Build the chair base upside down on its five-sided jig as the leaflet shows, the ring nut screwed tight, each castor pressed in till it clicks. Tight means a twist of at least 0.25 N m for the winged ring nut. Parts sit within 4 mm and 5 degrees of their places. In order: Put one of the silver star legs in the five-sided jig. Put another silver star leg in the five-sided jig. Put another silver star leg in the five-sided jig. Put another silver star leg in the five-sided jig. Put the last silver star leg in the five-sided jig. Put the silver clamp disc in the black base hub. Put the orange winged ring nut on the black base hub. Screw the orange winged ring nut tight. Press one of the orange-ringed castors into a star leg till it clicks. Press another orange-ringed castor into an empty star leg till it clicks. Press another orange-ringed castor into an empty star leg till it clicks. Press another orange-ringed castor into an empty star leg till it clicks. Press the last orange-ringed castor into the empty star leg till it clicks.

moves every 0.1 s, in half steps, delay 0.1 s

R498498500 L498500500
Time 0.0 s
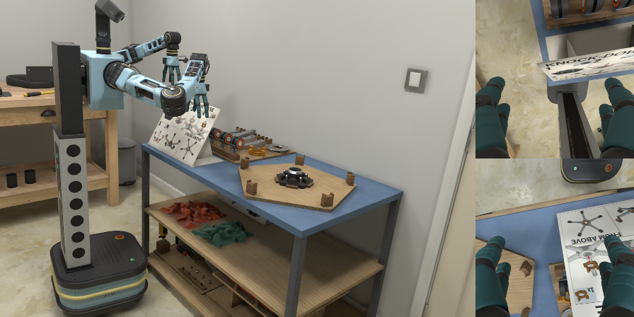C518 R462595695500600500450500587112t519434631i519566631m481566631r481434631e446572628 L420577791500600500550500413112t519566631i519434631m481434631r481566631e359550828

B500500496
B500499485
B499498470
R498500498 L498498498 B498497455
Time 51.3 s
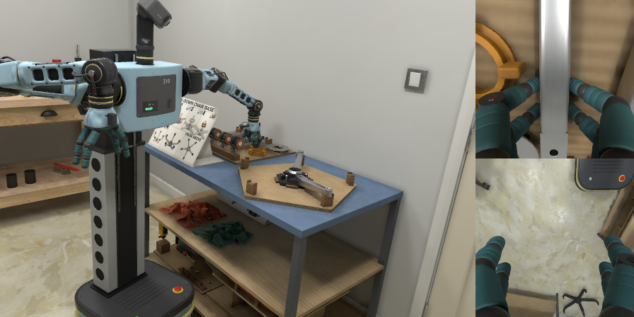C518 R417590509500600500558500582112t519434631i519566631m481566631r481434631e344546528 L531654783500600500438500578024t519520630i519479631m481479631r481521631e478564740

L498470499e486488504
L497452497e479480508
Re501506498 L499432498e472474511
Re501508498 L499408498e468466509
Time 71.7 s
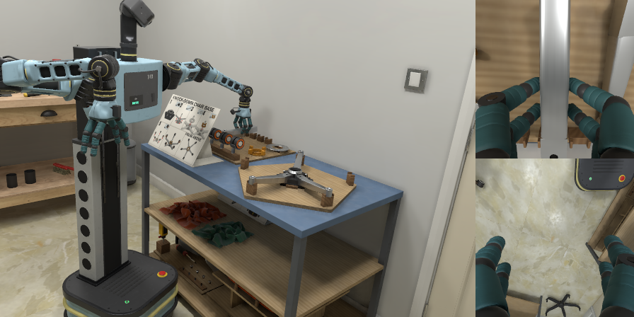C518 R412590533500600500547500588112t519434631i519566631m481566631r481434631e337547543 L518639803500600499438500578024t519520630i519480630m481479631r481521631e456557767

hold
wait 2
L499486493500502500500
L501474483500504500500e482498507
L505450465500510500500
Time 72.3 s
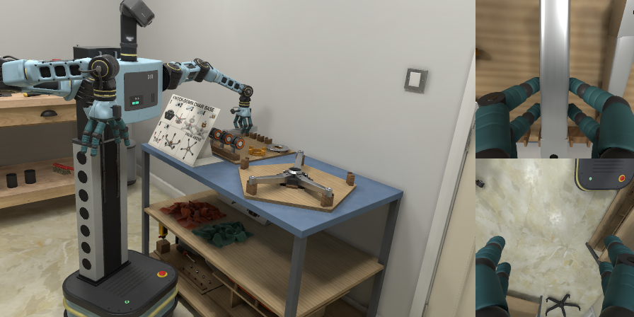C518 R412590533500600500547500588112t519434631i519566631m481566631r481434631e337547543 L518638802500600499438500578024t519520630i519480630m481479631r481521631e456557767

L509432445499514502500
L514422419499522502500
L521424393498530504500
L526440367498538504500
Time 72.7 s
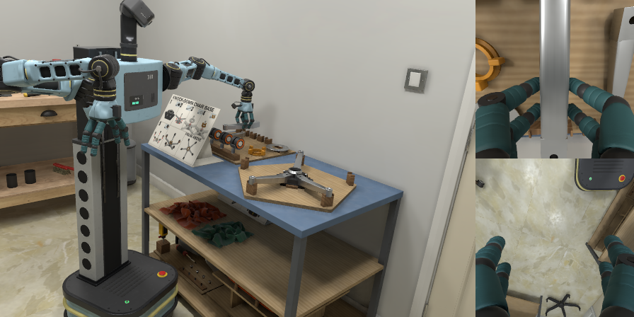C518 R412590533500600500547500588112t519434631i519566631m481566631r481434631e337547543 L520629793499600499445500583024t519520630i519480630m481479631r481521631e451555769

L529460349498544505500
L533480335496548505500
L534490329495550507500
L533496325495550507500
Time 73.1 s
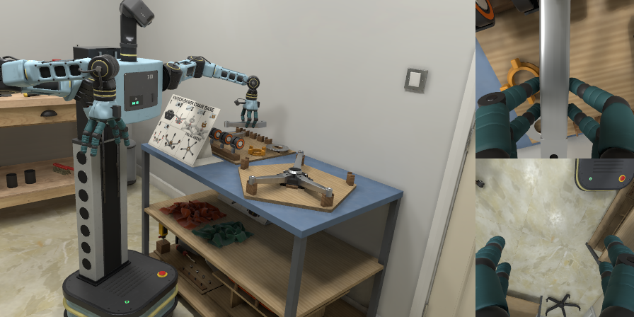C518 R412590533500600500547500588112t519434631i519566631m481566631r481434631e337547543 L525623770496600499466500594024t519520630i519480630m481479631r481521631e451553769

L533498325497550507500
L533500325498550505500
L533502325499550506500
L533504325499552506500
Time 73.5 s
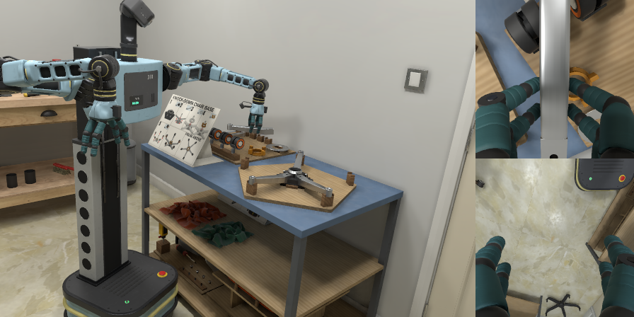C518 R412590533500600500547500588112t519434631i519566631m481566631r481434631e337547543 L531623743492600500493500600024t519520630i519480630m481479631r481521631e461556765

L533508325499550506500
L533514326500550504500e595534417
L532518328500548504500
L531518335500548504500
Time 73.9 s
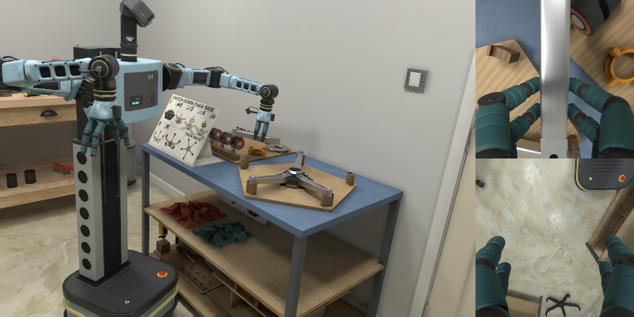C518 R412590533500600500547500588112t519434631i519566631m481566631r481434631e337547543 L537625715489599503521500598024t519520630i519480630m481479631r481521631e476563755

L529518345500546504500
L525520363501540503500t500483493r500469484
L521522383502534501500
L515528411500526500500
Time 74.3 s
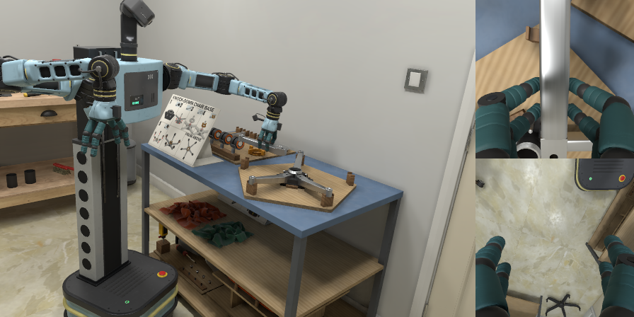C518 R412590533500600500547500588112t519434631i519566631m481566631r481434631e337547543 L542629691487599506544500590024t519520630i519480630m481479631r481521631e489568738

L510534437500518500500
L505540463
L503542484
L500534496
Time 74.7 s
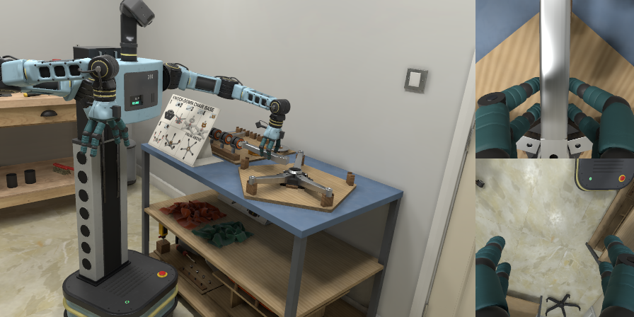C518 R412590533500600500547500588112t519434631i519566631m481566631r481434631e337547543 L544634680487599508553500585024t519520630i519480630m481479631r481521631e494571726

L498524499498502499500
L497512501
hold
hold
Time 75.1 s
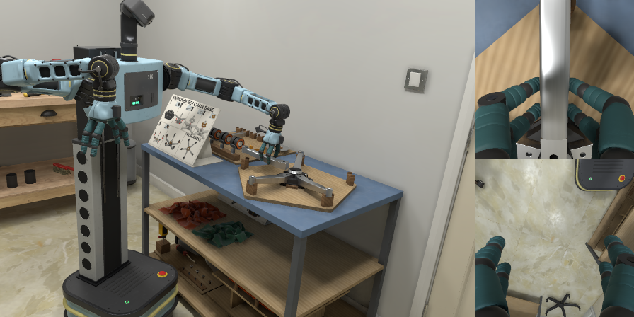C518 R412590533500600500547500588112t519434631i519566631m481566631r481434631e337547543 L545639680487599508553500585024t519520630i519480630m481479631r481521631e494573725

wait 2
Le506482496
Le509466495
Le509454495
Le511452490
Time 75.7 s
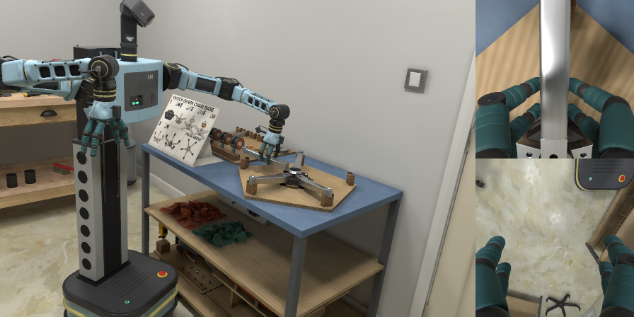C518 R412590533500600500547500588112t519434631i519566631m481566631r481434631e337547543 L545639680487599508554501584024t519520630i519480630m481479631r481521631e495571725

Lt500483494m500532483e510450487
Le508452486
Re503504497 L499496502e507456484
Le506468487
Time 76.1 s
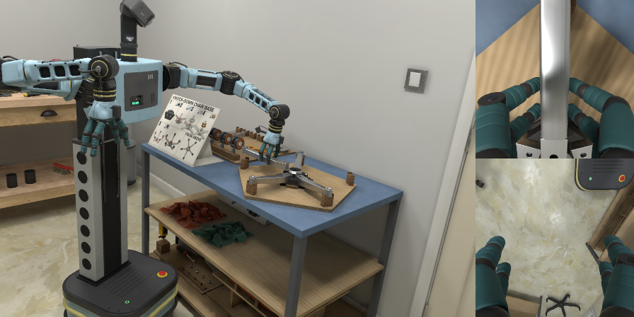C518 R412590533500600500547500588112t519434631i519566631m481566631r481434631e337547543 L545639680487599508553501584024t519520630i519480630m481479631r481521631e496563724

hold
hold
hold
hold
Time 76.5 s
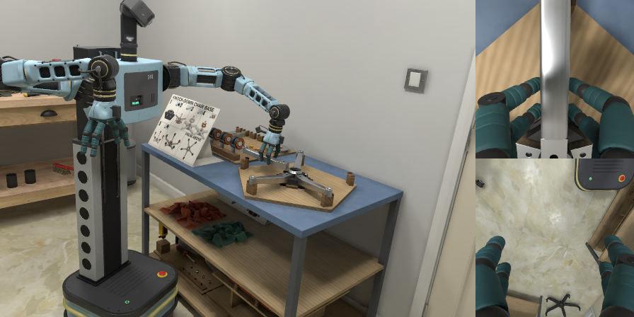C518 R412590533500600500547500588112t519434631i519566631m481566631r481434631e337547543 L545639680487599508553500585024t519520630i519480630m481479631r481521631e496559722

L499498502
L502498501
L504502500
L504504500
L504510500
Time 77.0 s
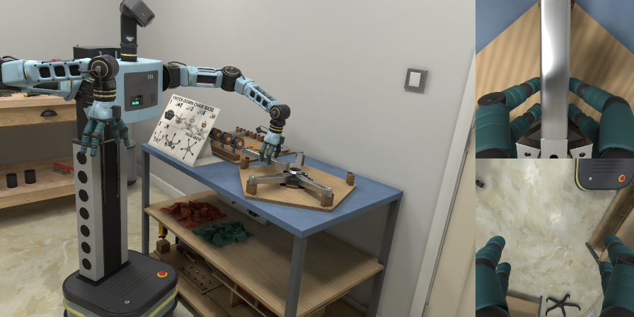C518 R412590533500600500547500588112t519434631i519566631m481566631r481434631e337547543 L545639680487599508553501585024t519520630i519480630m481479631r481521631e496559722

L504516500
L502524501
L500530500
L499530502
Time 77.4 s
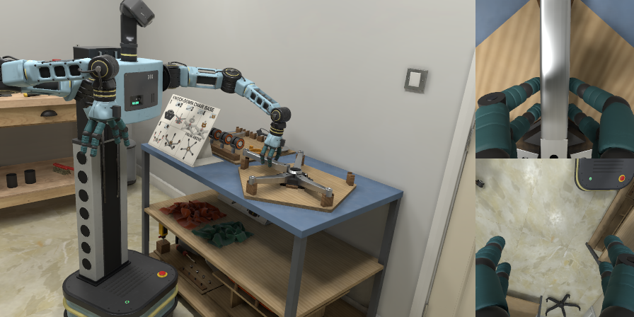C518 R412590533500600500547500588112t519434631i519566631m481566631r481434631e337547543 L546643680487599508553501585024t519520630i519480630m481479631r481521631e497561720

L499530502
L499522502
L499516502
hold
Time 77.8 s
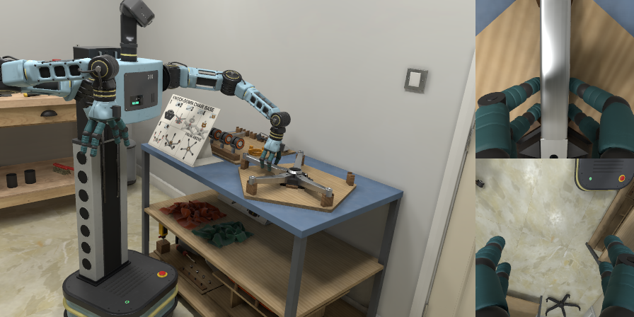C518 R412590533500600500547500588112t519434631i519566631m481566631r481434631e337547543 L546647680487599508553501585024t519520630i519480630m481479631r481521631e497563719

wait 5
L500502500t500491497i500516494m500517493r500483493
Lt500499500i500499500m500499500r500499500
Lt500502500i500498500m500498500r500502500
Lt500504500i500496500m500496500r500504500
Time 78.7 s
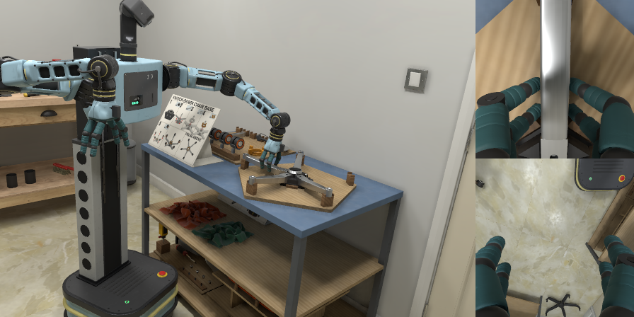C518 R412590533500600500547500588112t519434631i519566631m481566631r481434631e337547543 L546648680487599508553500585026t519521630i519478630m481477631r481522631e497564718

hold
L497500501
hold
Lt500501500i500498500m500499500r500501500
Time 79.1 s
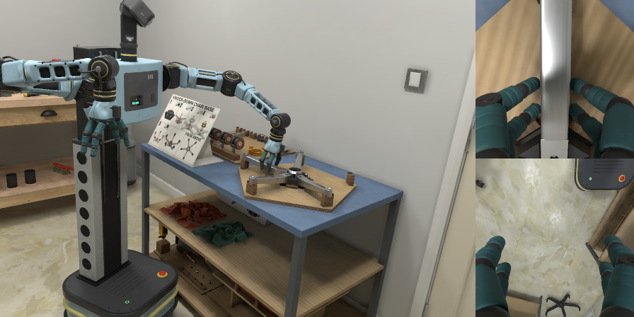C518 R412590533500600500547500588112t519434631i519566631m481566631r481434631e337547543 L546648679487599508553500585033t519525630i519475630m481475631r481525631e497564718

L497494501t500506501i500494501m500495501r500505501
L499488502
L498474504m500495500r500505500
L497456507t500502500
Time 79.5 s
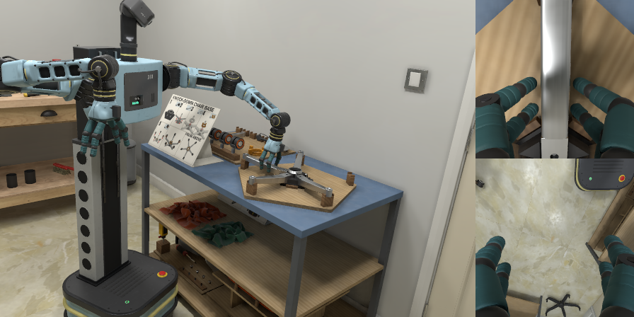C518 R412590533500600500547500588112t519434631i519566631m481566631r481434631e337547543 L546647680487599508553500585042t519530631i519471631m481471631r481529632e497563718

L491440520500506500500
L484430541500514500500i500499500
L472430573500528500500
L461438608498540499500
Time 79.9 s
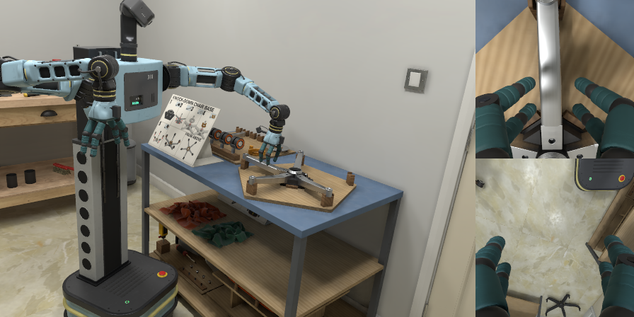C518 R412590533500600500547500588112t519434631i519566631m481566631r481434631e337547543 L545638683488599508557500582045t519531631i519470631m481469631r481531631e496559723

L451446636498552499500
L445452655496558498500
L440454666496562498500t500497500i500505499m500504500r500496500
L439458670496564498500t500491499i500514497m500514498r500486498
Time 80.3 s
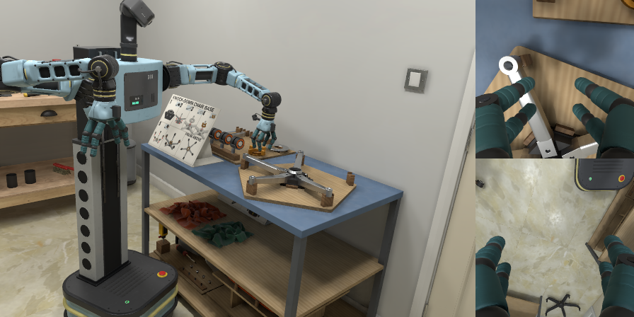C518 R412590533500600500547500588112t519434631i519566631m481566631r481434631e337547543 L538629704492599509577500564045t519531631i519469631m481469631r481531631e486556743

L438464671498566499500t500496499i500507499m500507499r500493499
L437470673498566499500t500501500i500498500m500499500r500501500
L436482675498566499500m500494501r500506501e368546573
L438492676498566499500i500494501e370546557
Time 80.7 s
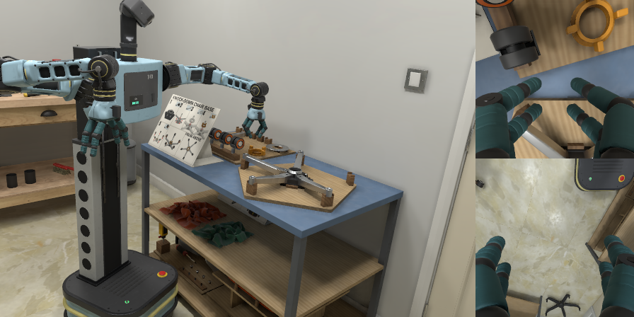C518 R412590533500600500547500588112t519434631i519566631m481566631r481434631e337547543 L529623731497600509595500533035t519527630i519475630m481475630r481525630e466560762

L438504676497568501500e375546541
L437514678497568501500e385538528
L437518678497568501500e398528519
L435524677497566501500e416520511
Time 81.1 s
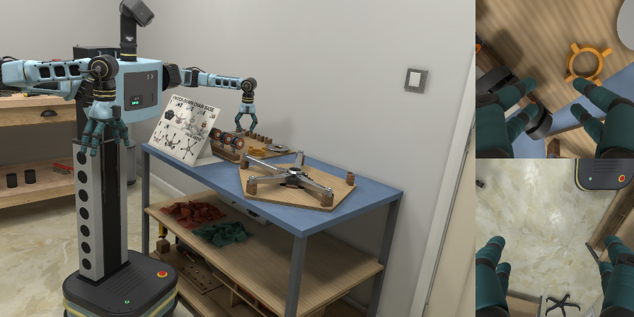C518 R412590533500600500547500588112t519434631i519566631m481566631r481434631e337547543 L519624758500600506600500496041t519529631i519471631m481471631r481528631e446567770

L437524678497566501500e430510506
L437524678497566501500e453506503
L438524676499566502500e469500502
L439524670499564502500e491502500
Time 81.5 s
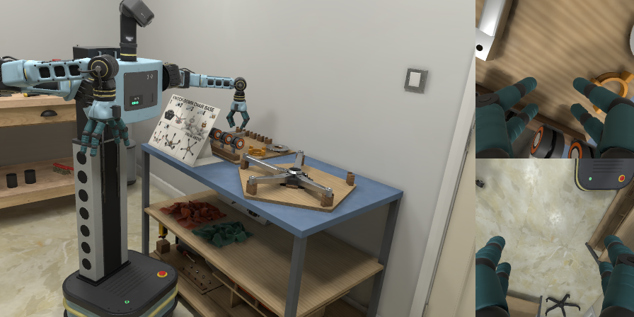C518 R412590533500600500547500588112t519434631i519566631m481566631r481434631e337548543 L510628786502600503592500461041t519529631i519471631m481471631r481529631e434570771

L444524657499560502500
L450522640499552502500
L459524613501544503500
L469524585502532501500
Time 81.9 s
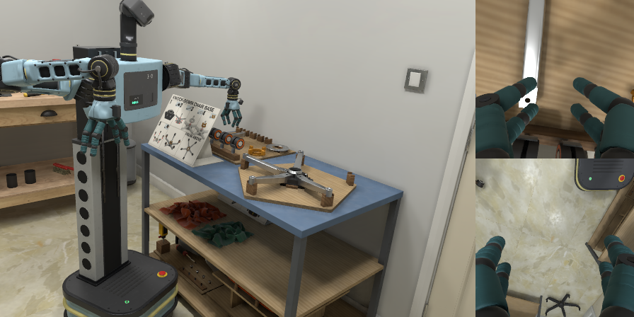C518 R412590533500600500547500588112t519434631i519566631m481566631r481434631e337547543 L501632810501600500575499434041t519529631i519471631m481471631r481529631e435570771

L480522557504522502500
L487520534
L493514516
L497508507503502499500
